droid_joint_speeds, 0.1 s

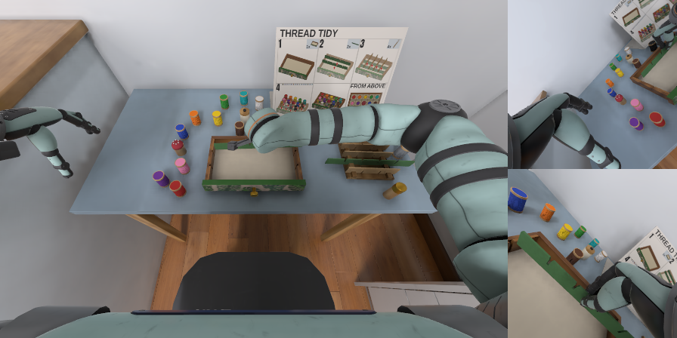R joints 81 35 -79 108 68 -102 126, 498 -13 82, 6 0 -100, 100 0 6, 0, tips 13 32 105, 18 43 106, 3 44 106. L joints -25 95 54 143 109 -89 80, 339 323 258, 0 0 -100, -100 0 0, 81, tips 13 10 103, 18 -89 104, 3 -89 105. Torso joints 242. Base. Head 0 52. Camera 132 2 531, 51 0 -86, 0 -100 0

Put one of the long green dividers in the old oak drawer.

[-0.02, -0.13, -0.07, -0.08, -0.06, -0.01, 0.08, 1.00, 0.000, 0.000, 0.000, 0.000, 0.000, 0.000, 0.000, 0.000, 0.000, 0.00, 0.01, 0.01, 0.00, 0.01, 0.00, 0.01, 0.00, 0.000, 0.000, 0.000, 0.000, 0.000, 0.000, 0.000, 0.000, 0.000, -0.001, 0.000, 0.000, 0.00, 0.00, 0.00]
